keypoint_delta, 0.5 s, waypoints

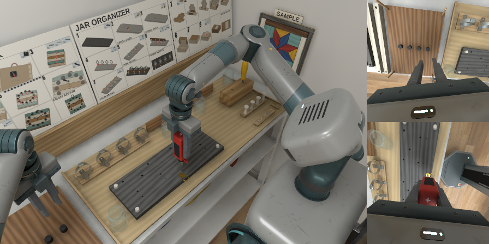R -8 710 620, 0 100 0, 69 0 -72, 42. L -378 700 400, 0 100 0, 51 0 86, 31. Base. Camera 887, 0 68 73, 100 0 0

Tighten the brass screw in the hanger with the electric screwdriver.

R500506500527499471471499529 L500500500 B500500500
